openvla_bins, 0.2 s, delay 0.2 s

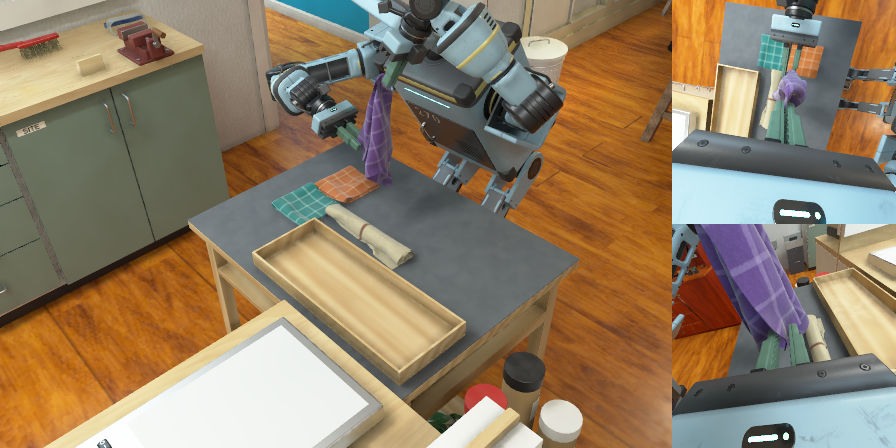R 58 -198 1612, 63 66 -40, -76 44 -48, 15. L 120 -320 1459, -33 63 70, 76 -26 59, 3. Base. Camera 1890, -6 -79 -62

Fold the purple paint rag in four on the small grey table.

128 128 128 128 128 128 20 128 128 128 128 128 128 11 128 128 128
